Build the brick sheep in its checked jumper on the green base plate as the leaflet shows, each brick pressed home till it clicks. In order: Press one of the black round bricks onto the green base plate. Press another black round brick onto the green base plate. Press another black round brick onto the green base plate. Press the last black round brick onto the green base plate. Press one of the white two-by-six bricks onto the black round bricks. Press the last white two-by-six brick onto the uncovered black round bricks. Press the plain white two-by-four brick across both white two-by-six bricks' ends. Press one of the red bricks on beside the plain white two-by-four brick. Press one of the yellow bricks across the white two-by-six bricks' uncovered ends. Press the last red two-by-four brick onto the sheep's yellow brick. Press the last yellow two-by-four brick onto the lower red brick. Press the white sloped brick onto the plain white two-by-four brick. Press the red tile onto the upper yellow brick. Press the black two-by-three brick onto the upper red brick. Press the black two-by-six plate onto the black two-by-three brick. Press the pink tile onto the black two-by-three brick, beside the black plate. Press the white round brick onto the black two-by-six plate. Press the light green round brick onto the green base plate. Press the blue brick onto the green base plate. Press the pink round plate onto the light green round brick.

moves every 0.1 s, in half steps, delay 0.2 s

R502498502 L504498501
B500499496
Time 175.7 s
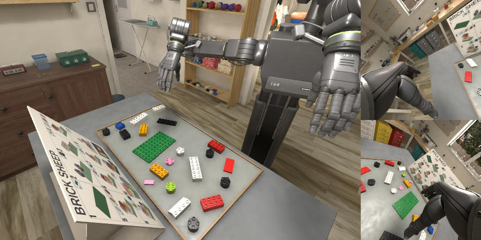C537 R492576409500600500460500408081t513490603i518589604m503590605r489590602l476588586e509564497 L564552321500600500540500592081t513510603i518411604m503410605r489410602l476412586e649506358

B502495484
B503490468
B504484453
B505480441
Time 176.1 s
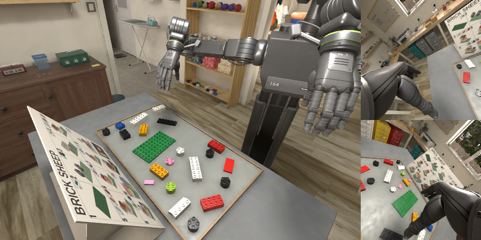C537 R489575414500600500456500410081t513490603i518589604m503590605r489590602l476588586e509564502 L558552324500600500544500590081t513510603i518411604m503410605r489410602l476412586e643506357

B506477431
B506476425
B506475424
L506498501 B506476427
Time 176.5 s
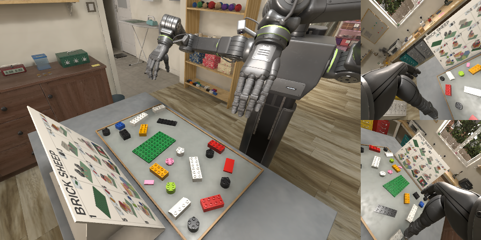C537 R473576447501600500438500421081t513490603i518589604m503590605r489590602l476588586e513564525 L521552345500600500562500579081t513510603i518411604m503410605r489410602l476412586e617506358

B506478433
B505481442
B504485454
B502490470
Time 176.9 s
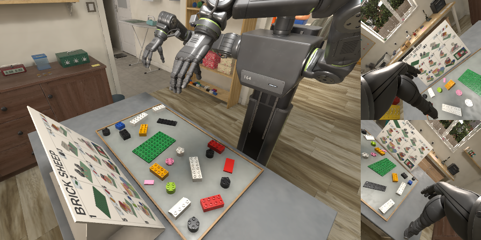C537 R467576475501600500426500433081t513490603i518589604m503590605r489590602l476588586e520564548 L497552365500600500574500567081t513510603i518411604m503410605r489410602l476412586e590506364

B501495486
hold
hold
hold
